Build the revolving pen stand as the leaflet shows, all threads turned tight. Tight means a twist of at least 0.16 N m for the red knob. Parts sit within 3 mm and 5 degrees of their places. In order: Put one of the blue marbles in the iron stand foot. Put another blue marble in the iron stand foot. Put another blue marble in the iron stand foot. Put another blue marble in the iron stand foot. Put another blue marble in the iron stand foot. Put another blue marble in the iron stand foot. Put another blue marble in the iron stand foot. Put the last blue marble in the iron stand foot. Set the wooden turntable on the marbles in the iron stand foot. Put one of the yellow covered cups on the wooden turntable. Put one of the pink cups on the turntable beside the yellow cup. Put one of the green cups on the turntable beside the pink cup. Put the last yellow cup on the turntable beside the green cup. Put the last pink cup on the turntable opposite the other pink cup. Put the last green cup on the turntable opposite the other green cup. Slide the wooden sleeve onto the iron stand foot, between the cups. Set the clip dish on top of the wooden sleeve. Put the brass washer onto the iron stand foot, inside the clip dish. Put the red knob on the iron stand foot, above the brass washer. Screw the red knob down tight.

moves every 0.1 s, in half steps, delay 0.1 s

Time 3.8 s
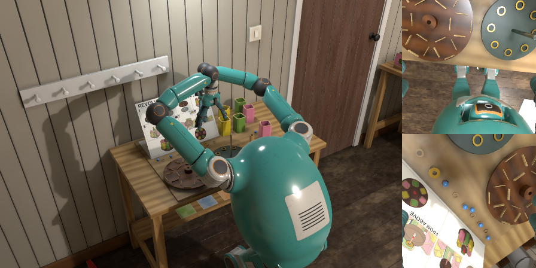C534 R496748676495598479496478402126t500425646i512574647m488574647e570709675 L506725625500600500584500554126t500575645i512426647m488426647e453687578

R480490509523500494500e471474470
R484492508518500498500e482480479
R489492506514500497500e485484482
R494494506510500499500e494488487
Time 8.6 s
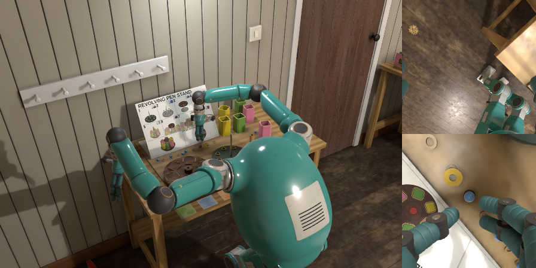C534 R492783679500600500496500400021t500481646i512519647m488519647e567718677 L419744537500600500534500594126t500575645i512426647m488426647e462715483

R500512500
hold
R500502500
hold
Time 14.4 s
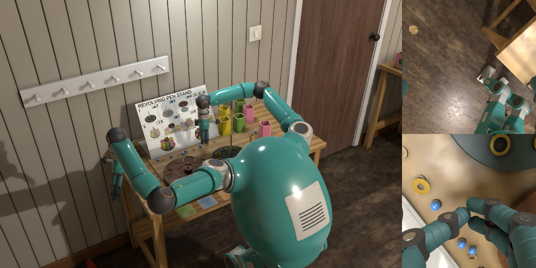C534 R497781665500600501510501400000t500493645i512505646m488506646e570714677 L419744537500600500534500594126t500575645i512426647m488426647e462715483

R500500500500500500500t500501500
R495502510i500499500
R488506527500502500500t500502499
R482512546500512500500i500498499
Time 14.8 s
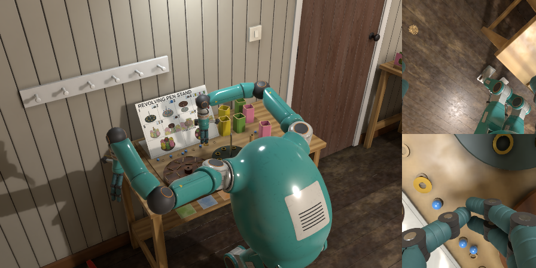C534 R497781666500600501510501400000t500493645i512505646m488505646e570714677 L419744537500600500534500594126t500575645i512426647m488426647e462715483

R476514559498524501500m500499499
R478508552497522499500t500499500i500501500m500501500
R485502537t500493501i500507501m500507501
R492510520502504499500t500488501i500513501m500513501
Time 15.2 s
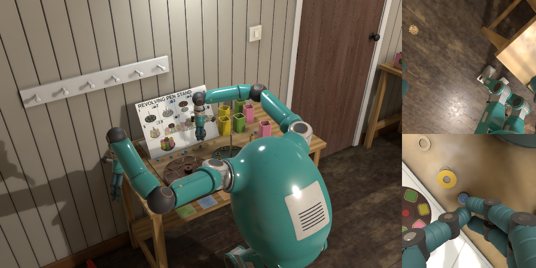C534 R492783677500600499496499400000t500493645i512505646m488505646e567718677 L419744537500600500534500594126t500575645i512426647m488426647e462715483

R497528510503502501500t500488501i500513501m500513501
R499526503i500509500m500509500
R500512500
hold
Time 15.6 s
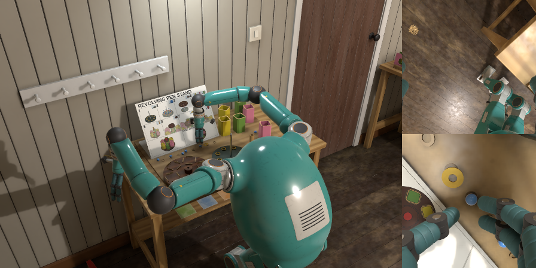C534 R492787679500600500495500400020t500481646i512518647m488518647e566721677 L419744537500600500534500594126t500575645i512426647m488426647e462715483

hold
R502520499
R504538499
R502538499
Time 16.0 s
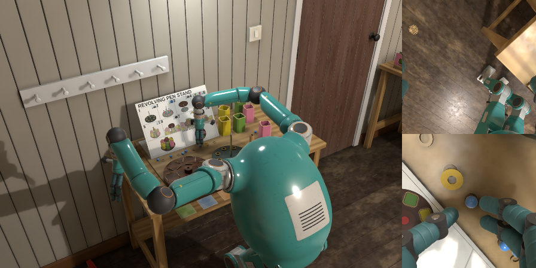C534 R492790679500600500495500400021t500480646i512519647m488519647e566721677 L419744537500600500534500594126t500575645i512426647m488426647e462715483

R500526500498500501500t500505500i500496500m500496500
R500518500t500506500i500495500m500495500
R500512500m500495500
Rt500506500i500495500m500495500
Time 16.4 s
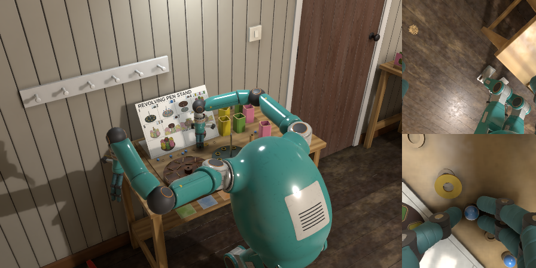C534 R492796679500600499495499400014t500485646i512516647m488516647e566725678 L419744537500600500534500594126t500575645i512426647m488426647e462715483

Rt500505500i500495500m500495500
R499502498t500506500i500495500m500495500
Rt500502499i500499499m500499499
Rt500505498i500498499m500497499
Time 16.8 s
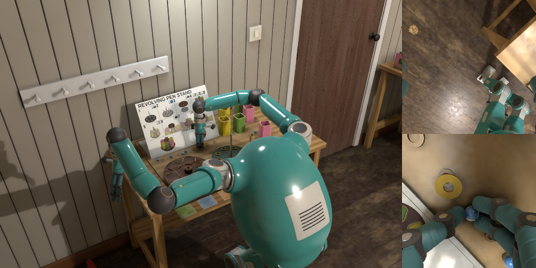C534 R492796679500600500495500400007t500487647i512512647m488512647e566725678 L419744537500600500534500594126t500575645i512426647m488426647e462715483

Rm500497498
Rt500506498i500497499m500496499
hold
R500498500
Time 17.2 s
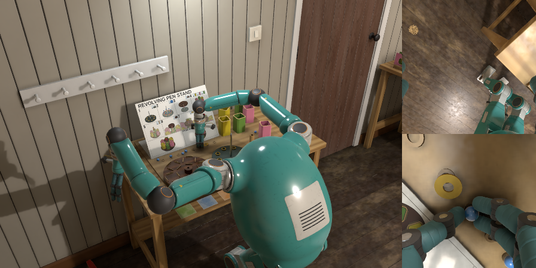C534 R492796679500600500495500400007t500488646i512512647m488512647e566725678 L419744537500600500534500594126t500575645i512426647m488426647e462715483

R501480497
R504456494500498500500
R518442479500494500500
R533440459499486498500
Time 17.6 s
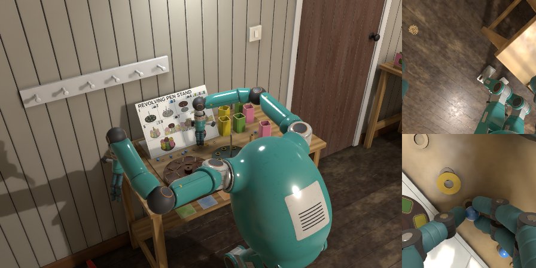C534 R493790678500600500497500400006t500488646i512512647m488512647e566723678 L419744537500600500534500594126t500575645i512426647m488426647e462715483

R543452428500474500500
R548472401500464500500e530462502
R542488382499456498500
R533496374499452498500
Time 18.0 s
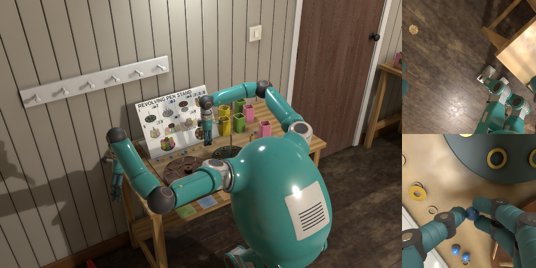C534 R502781660500600500518500402006t500488646i512512647m488513647e574714679 L419744537500600500534500594126t500575645i512426647m488426647e462715483

R530500378500450500500
R534500391500452500500
R548500418499458498500
R564500446499464498500
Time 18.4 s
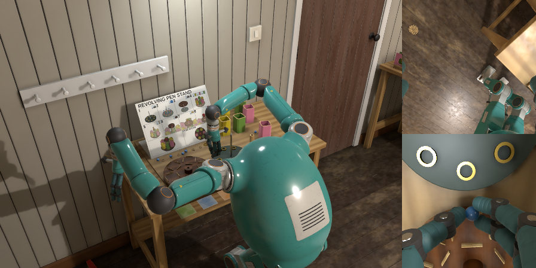C534 R509781635500600501553501415006t500488646i512512647m488513647e571711676 L419744537500600500534500594126t500575645i512426647m488426647e461715484

R589494482497466499500
R608490512497464499500e591490530
R600482527500470500500
R582476529500480500500
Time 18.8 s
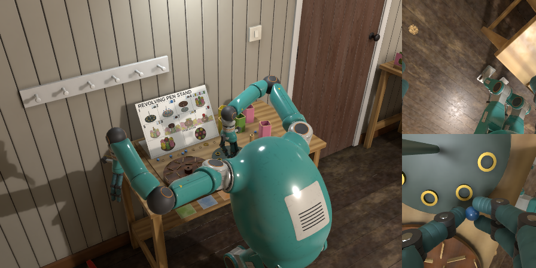C534 R529779633500600500573500432006t500488646i512512647m488513647e582709680 L419744537500600500534500594126t500575645i512426647m488426647e462715484

R552480522499490498500
R527492512
R510524505
R503554501
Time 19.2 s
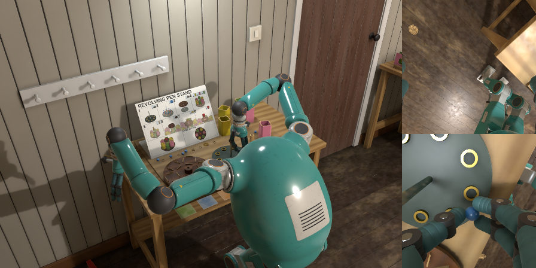C534 R539776636500600500578500437006t500488646i512512647m488513647e597708683 L419744537500600500534500594126t500575645i512426647m488426647e462715483

R498562501
R498552501
R500530500
hold
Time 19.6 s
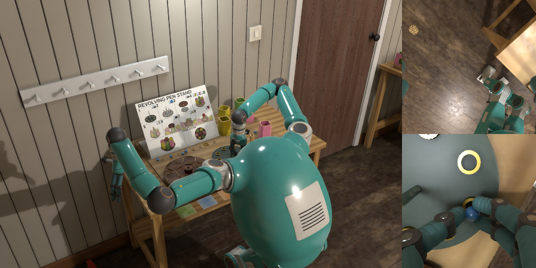C534 R540788637501600500577499437006t500488646i512512647m488513647e594715685 L419744537500600500534500594126t500575645i512426647m488426647e462715484

hold
hold
R497506499e495494498
R496510495e491498499
R497510497
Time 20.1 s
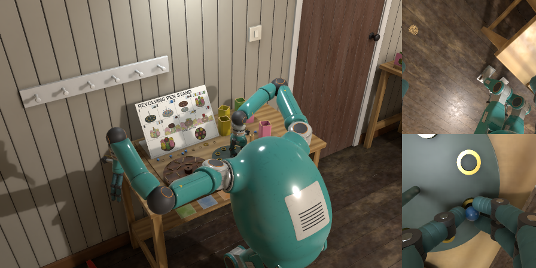C534 R539789636501600500577499437006t500488646i512512647m488513647e594715685 L419744537500600500534500594126t500575645i512426647m488426647e462715483

R500508500t500503499i500498500
R500504500t500501500i500499500m500499500
Rt500499500i500501500m500501500
Rt500498500i500502500m500502500
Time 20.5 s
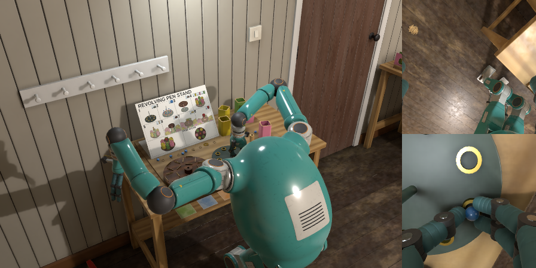C534 R539791636500600500577500437007t500488646i512512647m488513647e592716685 L419744537500600500534500594126t500575645i512426647m488426647e462715483

Rt500497500i500504500m500504500
Rt500496500i500505500m500505500
Rt500495500
Rt500497499i500501499m500501499
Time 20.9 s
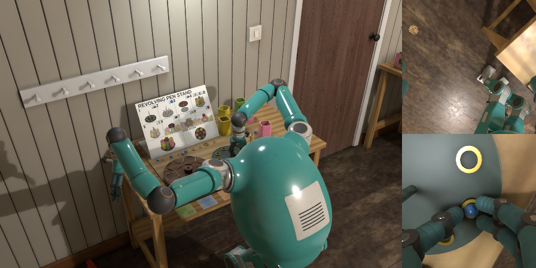C534 R539791636500600500577500437014t500485646i512515647m488516647e592716685 L419744537500600500534500594126t500575645i512426647m488426647e462715483

hold
hold
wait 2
R500478500i500501501
R500454500
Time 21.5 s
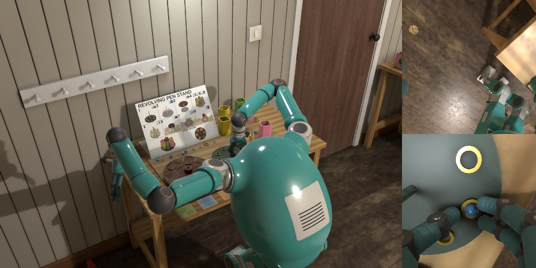C534 R539791636500600500577500437017t500482645i512516646m488517646e592716685 L419744537500600500534500594126t500575645i512426647m488426647e462715483

R500434500
R500424500
R500416500e518454483
R501414502e519454483
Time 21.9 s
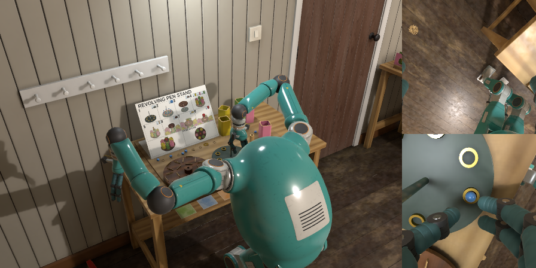C534 R539777636500600500577500437018t500482645i512518647m488517646e596709683 L419744537500600500534500594126t500575645i512426647m488426647e462715483

R505410509500506500500e526460485
R512412521500514500500t500498500i500502500m500502500e537466485
R522426545500528500500
R531444572500542500500
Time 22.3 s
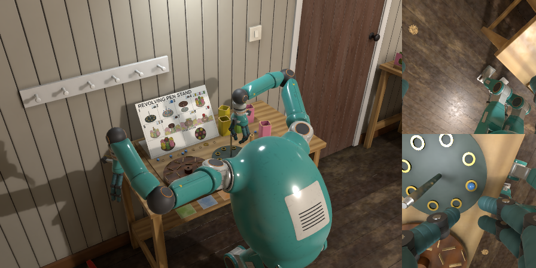C534 R540758638500600500574500433019t500482645i512518647m488517646e602700680 L419744537500600500534500594126t500575645i512426647m488426647e462715483

R541472596500556500500
R549496612499568498500
R548512615500574500500
R547522613502576499500
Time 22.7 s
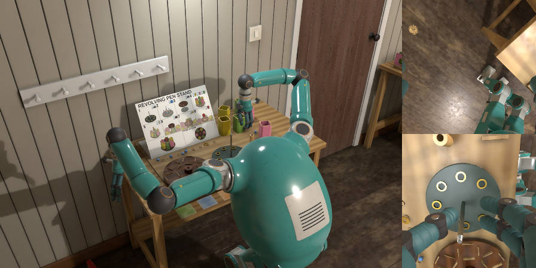C534 R549751658500600499541499409022t500480645i512519647m488519646e620702679 L419744537500600500534500594126t500575645i512426647m488426647e462715483

R546528611502576499500e560520490
R546532611502576499500
R550532614502572499500
R550532614500566500500
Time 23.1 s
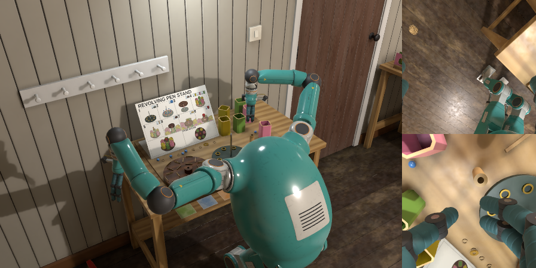C534 R559756683500600499484499401022t500480645i512519647m488519646e633707678 L419744537500600500534500594126t500575645i512426647m488426647e462715483

R544528603500550500500
R536520585502532499500
R524506557502516499500
R514500533
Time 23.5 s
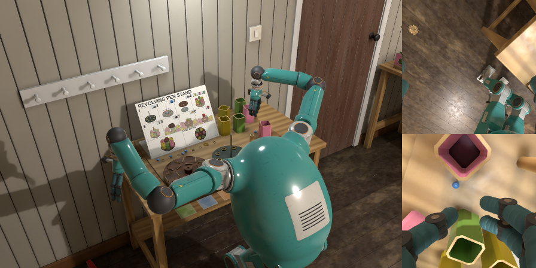C534 R570763705500600499448499415022t500480645i512519647m488519646e638712678 L419744537500600500534500594126t500575645i512426647m488426647e462715483

R505514515
R499532504
R499526498
R499510498
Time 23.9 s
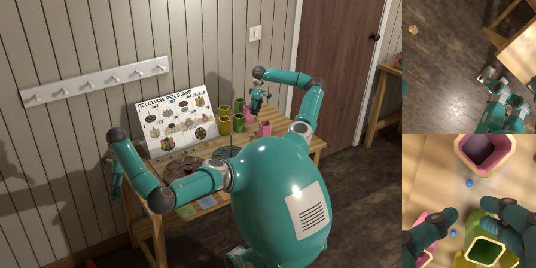C534 R572766710500600499446500416022t500480645i512519647m488519646e638714678 L419744537500600500534500594126t500575645i512426647m488426647e462715483

hold
hold
R501520502501500502500
R501540502
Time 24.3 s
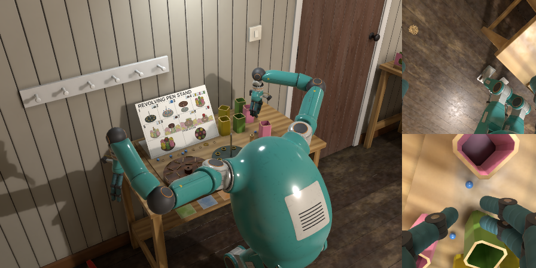C534 R571768710500600500446500416022t500480645i512519647m488519646e639714678 L419744537500600500534500594126t500575645i512426647m488426647e462715483

R501548502e504508501
R501546502e501506502
R501546502e501506502
R500548500
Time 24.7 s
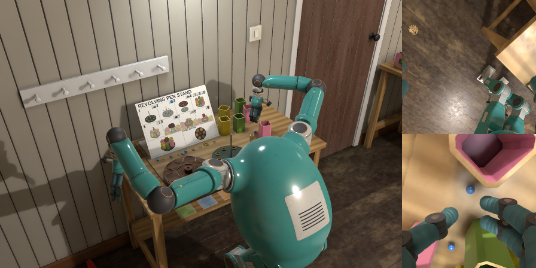C534 R572778710500600500446500416022t500480645i512519647m488519646e639716678 L419744537500600500534500594126t500575645i512426647m488426647e462715483

R498546501
R500546500
R500548500
R500546500
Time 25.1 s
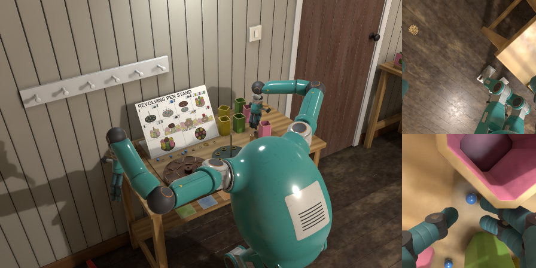C534 R572788710500600500446500416022t500480645i512519647m488519646e639718679 L419744537500600500534500594126t500575645i512426647m488426647e462715483

R498536501
R500524500t500504500i500495500m500496500
R500516500t500505500i500494500
R500512500t500505500i500494500m500496500
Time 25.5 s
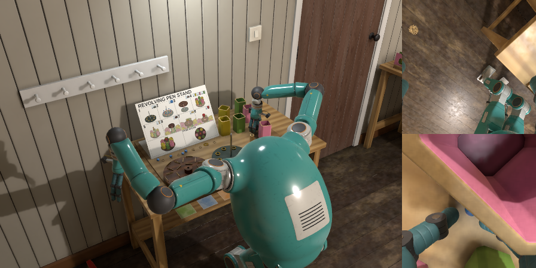C534 R572795710500600500446500416018t500482645i512517647m488517646e638721680 L419744537500600500534500594126t500575645i512426647m488426647e462715483

Rt500505500i500494499m500496500
Rt500505500i500494499m500496500
Rt500505500i500494499m500496500
Rt500503500i500495500m500495500
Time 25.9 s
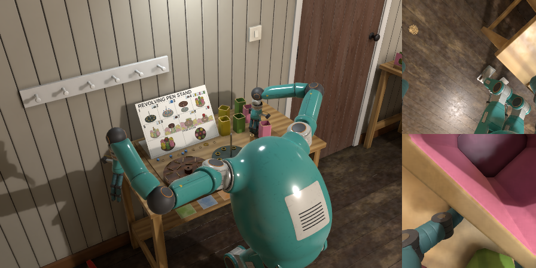C534 R572796710500600500446500416008t500486646i512512647m488513646e638721680 L419744537500600500534500594126t500575645i512426647m488426647e462715483

Rt500501500i500499500m500499500
Rt500504498i500497499m500498499
hold
Rt500506498m500497499
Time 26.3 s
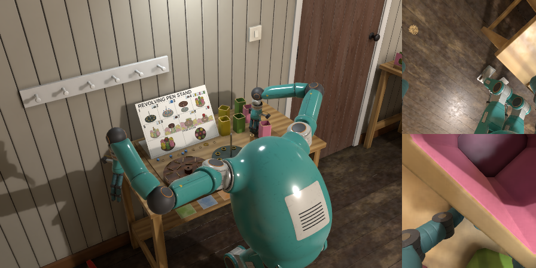C534 R572796710500600500446500416007t500487646i512511647m488512647e638721680 L419744537500600500534500594126t500575645i512426647m488426647e462715483

R499500498
R499482496
R496462493
R478452480500494500500
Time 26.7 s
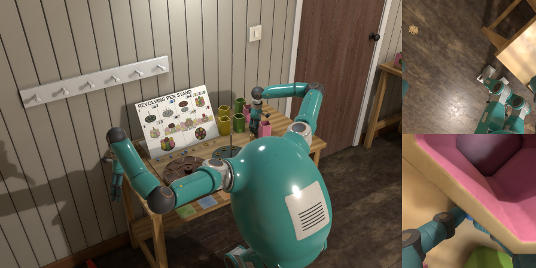C534 R571793710500600500446500416006t500488646i512511647m488512647e638721680 L419744537500600500534500594126t500575645i512426647m488426647e462715483

R455454462500488500500
R436466442500478500500e458484512
R425480424500468500500t500504499i500496499e448480514
R425486411500460500500
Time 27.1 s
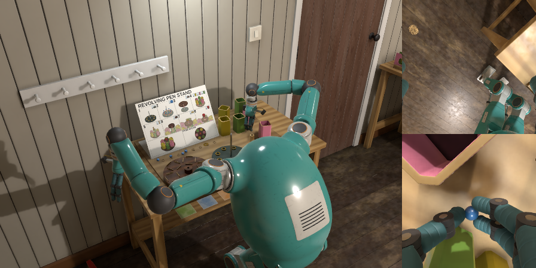C534 R561785700500600500457500410006t500488646i512511647m488512647e634717681 L419744537500600500534500594126t500575645i512426647m488426647e462715483

R435488402500454500500
R450492390500450500500
R466492383500450500500
R485490376500452500500
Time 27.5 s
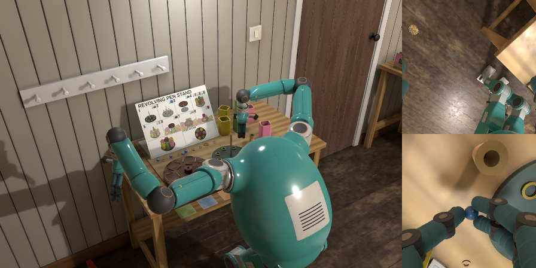C534 R547783677500600501491501400006t500488646i512511647m488512647e622715684 L419744537500600500534500594126t500575645i512426647m488426647e462715483

R501486375497454499500e468478498
R511478390497464499500e473472495
R514472413498476501500e478474491
R508470444498488501500
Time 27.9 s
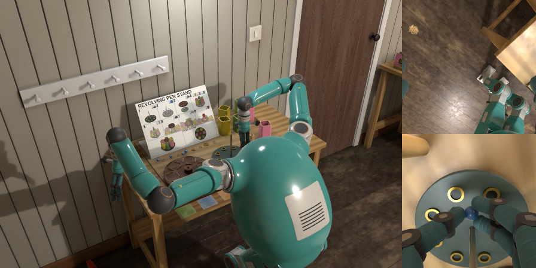C534 R547778652500600500522500402006t500488646i512511647m488512647e615710684 L419744537500600500534500594126t500575645i512426647m488426647e462715483

R504478473
R501518491
R499558498
R498566501
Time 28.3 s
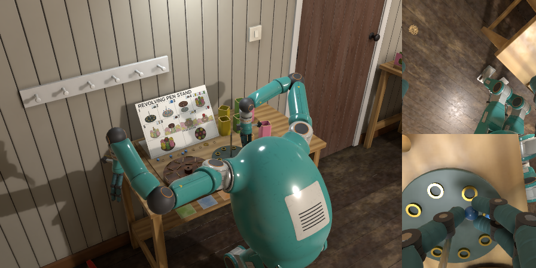C534 R548779646500600500525500403006t500488646i512511647m488512647e613708683 L419744537500600500534500594126t500575645i512426647m488426647e462715483

R501552502
R500528500
R500510500
hold
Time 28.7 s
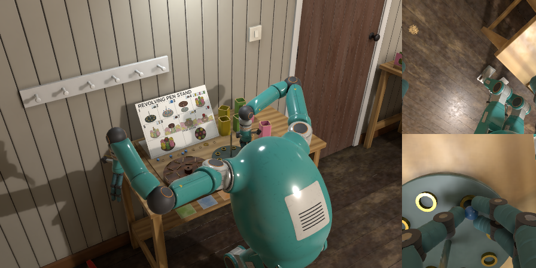C534 R548788646500600499525500403006t500488646i512511647m488512647e610714685 L419744537500600500534500594126t500575645i512426647m488426647e462715483

hold
R501504502
R499510503
R498512501
R500508500t500503498m500498499
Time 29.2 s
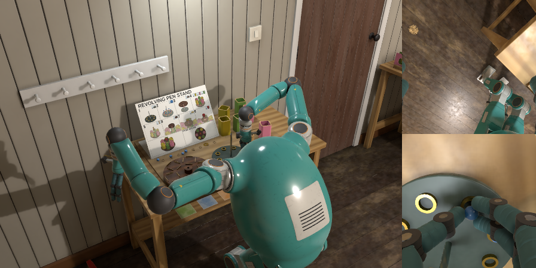C534 R548789646500600500525500403006t500488646i512511647m488512647e610714686 L419744537500600500534500594126t500575645i512426647m488426647e462715483

R500504500t500501500i500499500m500499500
Rt500499500i500501500m500501500
Rt500498500i500502500m500502500
Rt500497500i500504500m500504500
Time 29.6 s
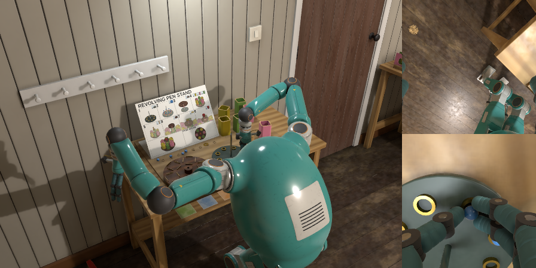C534 R548790646500600500525500403008t500487646i512511647m488512647e610715686 L419744537500600500534500594126t500575645i512426647m488426647e462715483

Rt500496500i500505500m500505500
Rt500496500i500505500
Ri500503499
Rt500499499
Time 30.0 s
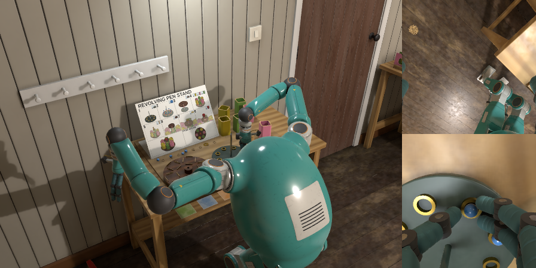C534 R548790646500600500525500403016t500483646i512516647m488517647e610715686 L419744537500600500534500594126t500575645i512426647m488426647e462715483

hold
hold
Rm500499500
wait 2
R499478503
R500458513500502500500e516476490
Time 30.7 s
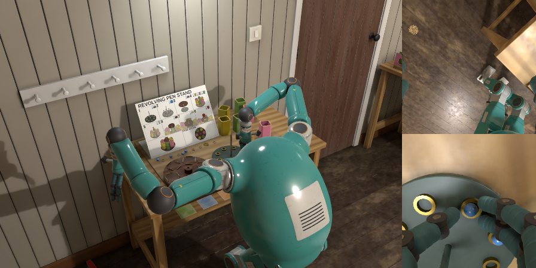C534 R548790646500600500525500403018t500482645i512517646m488517647e610715686 L419744537500600500534500594126t500575645i512426647m488426647e462715483

R504452543500516500500e540476488
R505458576500532500500t500498500i500502500m500502500e551488489
R495468601500550500500e540498493
R474480610500566500500e510502499
